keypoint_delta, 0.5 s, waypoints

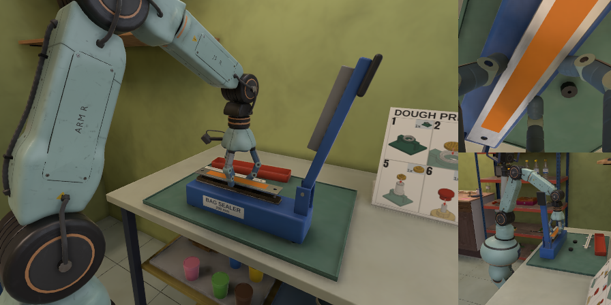R 29 300 651, 0 100 0, 51 0 86, 50, tips 0 -36 147, 28 17 146, -26 16 146. Base. Camera 423, 0 33 95, 100 -1 0

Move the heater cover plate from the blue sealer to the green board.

R526488567505500513490501487t500507499i496496499m504495499 B500500500
